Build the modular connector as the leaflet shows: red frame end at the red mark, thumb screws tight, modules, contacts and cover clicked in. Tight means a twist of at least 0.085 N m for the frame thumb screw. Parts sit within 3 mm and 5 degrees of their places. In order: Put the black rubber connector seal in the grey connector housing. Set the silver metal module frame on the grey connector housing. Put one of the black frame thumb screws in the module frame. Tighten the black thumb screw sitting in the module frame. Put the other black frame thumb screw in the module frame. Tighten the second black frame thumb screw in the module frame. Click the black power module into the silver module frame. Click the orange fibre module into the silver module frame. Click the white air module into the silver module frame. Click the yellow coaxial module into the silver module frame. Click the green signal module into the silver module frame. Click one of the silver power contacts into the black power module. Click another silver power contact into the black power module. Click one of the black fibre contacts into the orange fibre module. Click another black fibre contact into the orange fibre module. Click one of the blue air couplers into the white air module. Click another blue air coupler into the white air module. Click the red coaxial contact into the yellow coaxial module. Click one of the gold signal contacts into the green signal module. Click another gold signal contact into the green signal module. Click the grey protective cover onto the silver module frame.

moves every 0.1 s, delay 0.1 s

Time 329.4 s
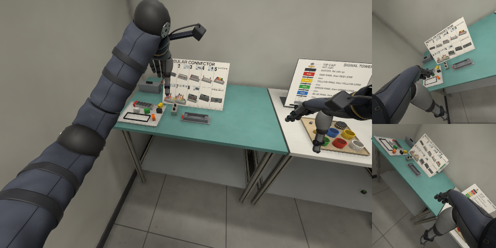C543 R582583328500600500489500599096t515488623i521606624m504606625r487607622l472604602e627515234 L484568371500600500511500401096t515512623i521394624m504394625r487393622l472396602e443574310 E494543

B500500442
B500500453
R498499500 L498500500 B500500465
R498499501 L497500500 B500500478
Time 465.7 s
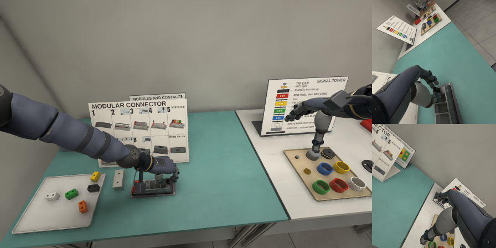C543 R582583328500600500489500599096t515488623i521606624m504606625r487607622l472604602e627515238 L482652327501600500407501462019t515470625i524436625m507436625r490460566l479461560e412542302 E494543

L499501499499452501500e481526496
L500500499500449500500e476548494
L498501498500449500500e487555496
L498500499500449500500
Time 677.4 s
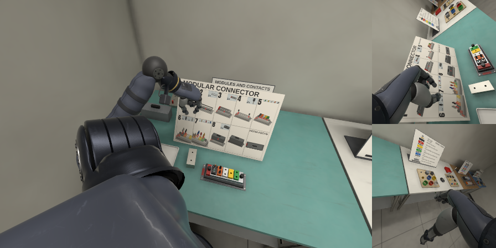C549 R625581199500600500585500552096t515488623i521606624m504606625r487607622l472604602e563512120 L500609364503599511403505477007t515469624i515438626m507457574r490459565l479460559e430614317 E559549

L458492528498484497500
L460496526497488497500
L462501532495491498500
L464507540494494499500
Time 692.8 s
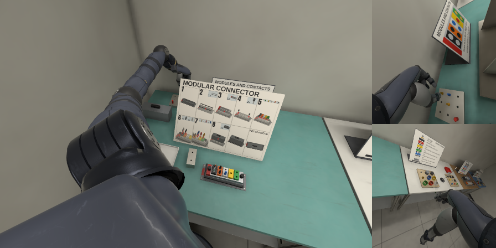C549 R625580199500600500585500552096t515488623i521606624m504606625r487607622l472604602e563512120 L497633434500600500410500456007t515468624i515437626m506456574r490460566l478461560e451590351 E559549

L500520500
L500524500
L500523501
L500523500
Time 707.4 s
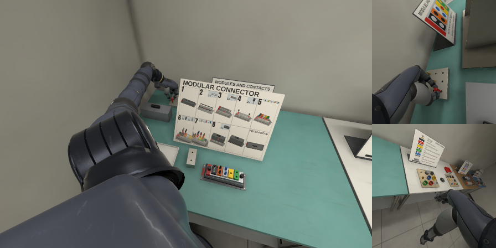C549 R625581199500600500585500552096t515488623i521606624m504606625r487607622l472604602e563512120 L479651429500600500407500464000t515465624i516444626m507456567r490459559l479460554e447597346 E559549

hold
hold
L499486490499505500500
L498471479497510500500
L496464467495515500500
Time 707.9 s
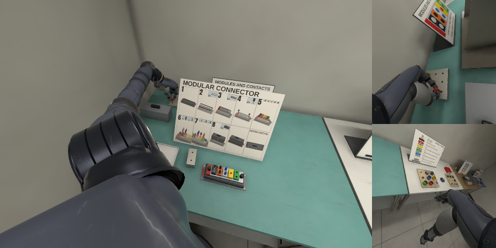C549 R625581199500600500585500552096t515488623i521606624m504606625r487607622l472604602e563512120 L479649427500600499406500466000t515465624i516444626m507456567r490459559l479460554e445597345 E559549

L495466457495517499500t501493498i501507498m500499499
L493474450496515497500t501492497i501508497m500499498r500499499l500499499
L491484445498511496500t501491497i501509496m500499498r500499498l500499498
L488494443500506495500t501490497i502510496m500500498
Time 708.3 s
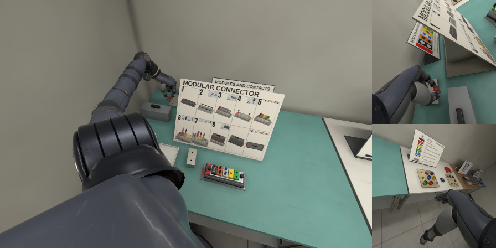C549 R625581199500600500585500552096t515488623i521606624m504606625r487607622l472604602e563512120 L477634407502600494401501489000t515465624i516444626m507455566r490458558l478459553e431600334 E559549

L486501442502502494500t501489497i502511496m500500498r499499498
L490503440503502494500
L497501440503504495500l500500499
L508497443503508497500m500500499
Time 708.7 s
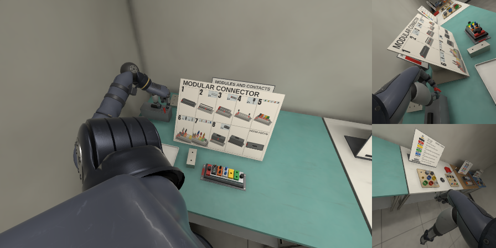C549 R625580199500600500585500552096t515488623i521606624m504606625r487607622l472604602e563512120 L473634383509600499401509494000t515464624i516444625m507455563r490457556l478459552e424612311 E559549

L519492446502512498500
L530488452501516500500
L538486458501519502500
L542484462500521503500
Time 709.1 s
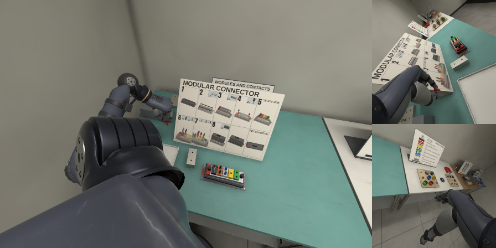C549 R625581199500600500585500552096t515488623i521606624m504606625r487607622l472604602e563512120 L483630361511599501401510514000t515464624i516444625m507455563r490457556l478459551e423615304 E559549

L543483463500521503500
L544482463500521503500
L544482463500521503500
L545486463499523503500e521490542
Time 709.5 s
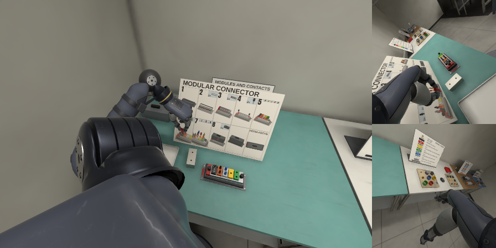C549 R625581199500600500585500552096t515488623i521606624m504606625r487607622l472604602e563512120 L501623346505600500410505543000t515464624i516444625m507455563r490457556l478459551e427611317 E559549

L546491464499524502500e528488545
L546500466499526502500e533487544
L545509468499528502500e541490540
L544519471499529501500e549500529
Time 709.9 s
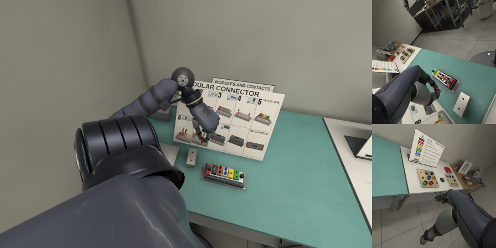C549 R625580199500600500585500552096t515488623i521606624m504606625r487607622l472604602e563512120 L520621331500600498431501573000t515464624i516444625m507455563r490457556l478459551e441606335 E559549

L543527473499530500500e556512516
L542532474499531499500e558514509
L539534477499530499500e555510506
L529531483499523499500e541508500
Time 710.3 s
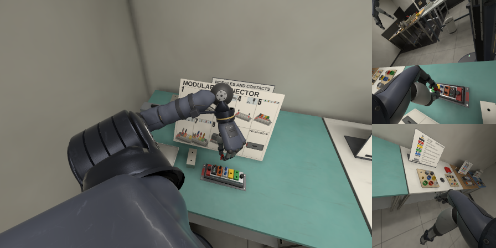C549 R625581199500600500585500552096t515488623i521606624m504606625r487607622l472604602e563512120 L538633319498600498470501595000t515464624i516444625m507455563r490457556l478459551e465611341 E559549

L518525490500514499500
L508515494500507499500
L503507498500503500500t501491497i501509497
Lt501492497i501508497
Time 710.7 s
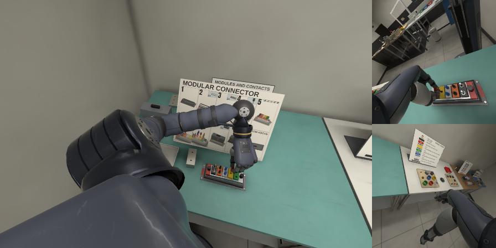C549 R625581199500600500585500552096t515488623i521606624m504606625r487607622l472604602e563512120 L545642315497600498489502599000t515464624i516444625m507455563r490457556l478459551e472613339 E559549

L500501500t501496499i501505499m500500501
Lm500500502r500500501l501500501
Lm500501503r500501502l501501502
Lr500501502
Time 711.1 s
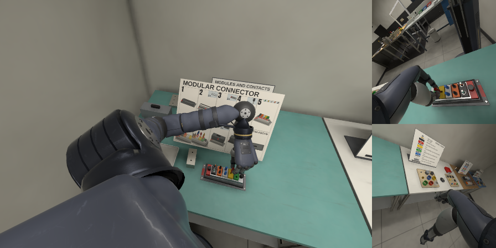C549 R625581199500600500585500552096t515488623i521606624m504606625r487607622l472604602e563512120 L545643315497600498489502599000t515465624i516444626m507455564r490457557l478459551e472613339 E559549

L500501500499500500500
L499503500498500500500
L499505500
L500505500
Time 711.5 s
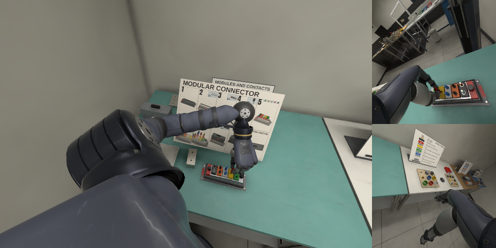C549 R625581199500600500585500552096t515488623i521606624m504606625r487607622l472604602e563512120 L545644315497600496489504599000t515465624i516444626m507456566r490458558l479460553e472613339 E559549

L500503500
hold
hold
L500504500
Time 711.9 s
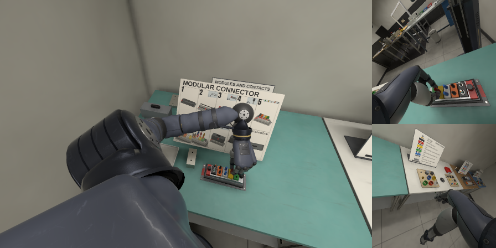C549 R625581199500600500585500552096t515488623i521606624m504606625r487607622l472604602e563512120 L545645315497600496489504599000t515465624i516444626m507456566r490458558l479460553e472614339 E559549

L500508500
L500509500
L500508500
hold
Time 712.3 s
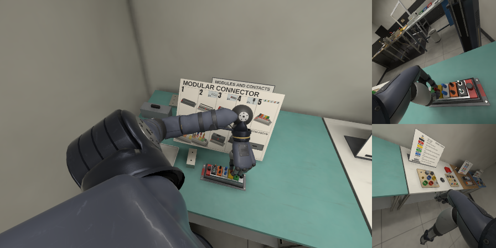C549 R625581199500600500585500552096t515488623i521606624m504606625r487607622l472604602e563512120 L545648315497600496489504599000t515465624i516444626m507456566r490458558l479460553e471614338 E559549

Lt501494498i501506497m500500501r500500501l500500501
L499500501t501493498i501507497m500499500r500499500
L499497501t501492497i501508497m500499499r500499499l500499499
L500496500t501491497i501510497m500499497r500499498
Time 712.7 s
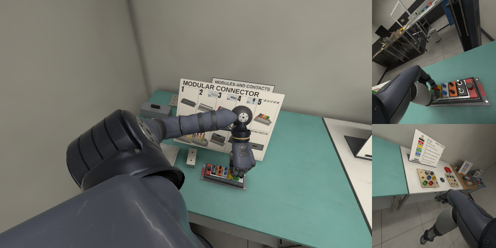C549 R625581199500600500585500552096t515488623i521606624m504606625r487607622l472604602e563512120 L545648315497600496489504599000t515464624i516444626m507455566r490458558l478459553e471614338 E559549

L500497500t501493498i501509497l500499498
L500497500t502492498i502511497r500500498
Lt502491497i502512496m500500499
Lt502490497
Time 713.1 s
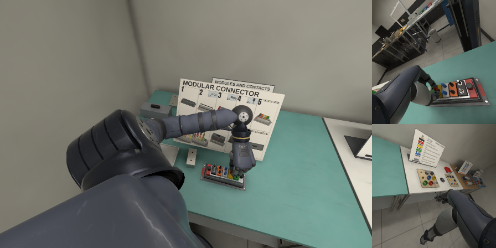C549 R625581199500600500585500552096t515488623i521606624m504606625r487607622l472604602e563512120 L545647315497600496489504599000t515464624i516444626m507455563r490457556l478458551e471614338 E559549

hold
Lt501492498i501509497
L499497500t500497499i500503499
L499494501t500501500i500499500
L499482502500499500500t500502500i500498500
L496469506500497500500t501504500i500497500e496482517
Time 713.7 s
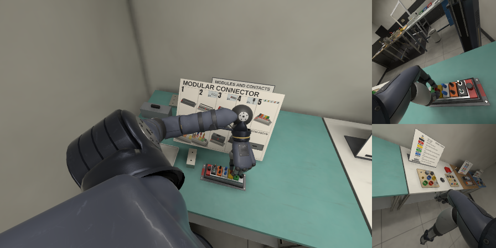C549 R625581199500600500585500552096t515488623i521606624m504606625r487607622l472604602e563512120 L545645316497600496489504599002t515465624i516442626m507455563r490457556l478458551e471613339 E559549

L487463518501491500500t500504500i499495500m500500501r500500501l500500501e481473522
L479463531502484500500t500502500m500502504r500500503l501502503
L474463538503481500500i500498499m500503505r500501503l500501503
L472464539503480499500m499500505r500502506l501501505e458470510
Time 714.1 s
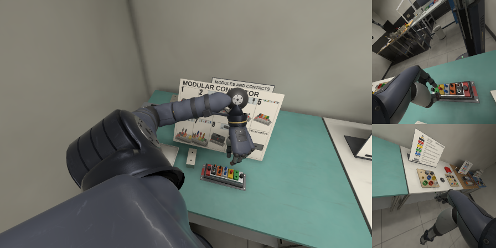C549 R625581199500600500585500552096t515488623i521606624m504606625r487607622l472604602e563512120 L539630325498600498472501596006t515468624i515438626m507456566r490458558l478460553e459601347 E559549

L470467538503478499500m500500504e454472503
L468472537502477498500m500500502r500500503l500500503e451474496
L467481533502478497500m500500502r500500502l500500502e454484487
L467488529501479497500m500500502r500500502e462501478
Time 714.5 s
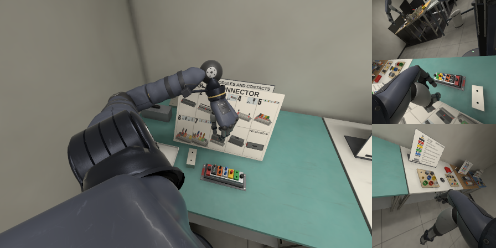C549 R625581199500600500585500552096t515488623i521606624m504606625r487607622l472604602e563512120 L526616342501600502443499582006t515468624i516438625m507457570r490459563l478460558e439591345 E559549

L465494527500478497500m500500502e470518469
L457501527500474496500m500500502r500500502e469526458
L450508528499471495500m500500502l501501501e469530448
L445513527498470495500
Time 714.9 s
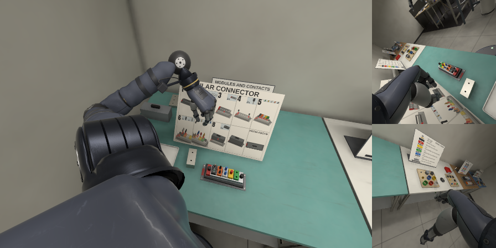C549 R625581199500600500585500552096t515488623i521606624m504606625r487607622l472604602e563512120 L509614353507600503418504557006t515468624i516438625m507457573r490459566l478460559e425601328 E559549

L445517526497470495500
L447518527497470495500
L452517532496470496500
L459515540495472497500
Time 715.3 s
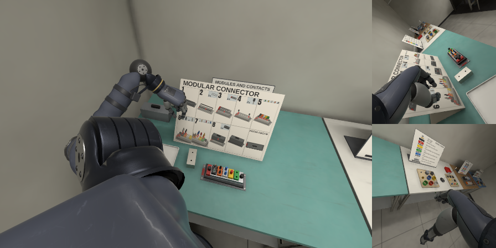C549 R625581199500600500585500552096t515488623i521606624m504606625r487607622l472604602e563512120 L487621365515599504402514515006t515468624i516438625m507457574r490459566l479461560e420610309 E559549

L469512548495474499500
L481509554496478502500
L492506558497482504500
L501504560497485504500e515487541
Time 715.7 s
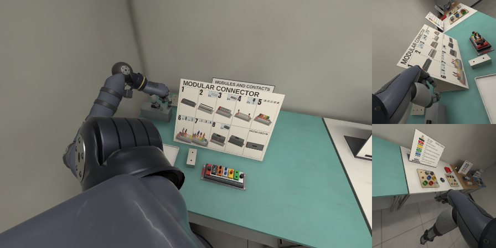C549 R625581199500600500585500552096t515488623i521606624m504606625r487607622l472604602e563512120 L475625386514599502403514479006t515468624i516438625m507457574r490459566l479461560e422607316 E559549

L507504560498487505500e519484543
L512507559498487506500
L517511557499486505500
L523515555500486505500
